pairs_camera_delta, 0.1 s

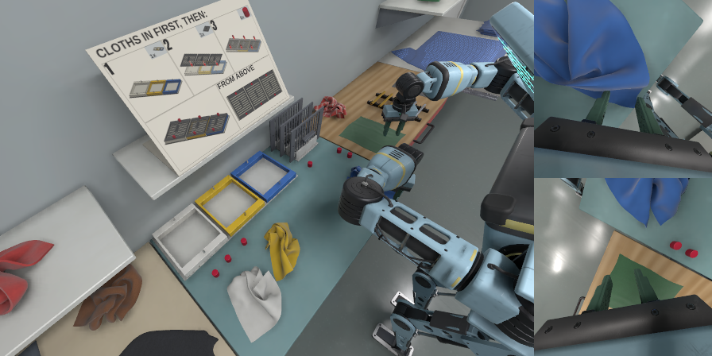R 522 -191 996, 10 65 76, -99 1 12, 39. L 473 67 933, 7 65 75, 90 28 -33, 45. Base. Camera 821, -9 -64 -76

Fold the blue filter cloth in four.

L: position x=-1 y=+1 z=+2 | base forward=+0 left=+0 turn_left=+0.0
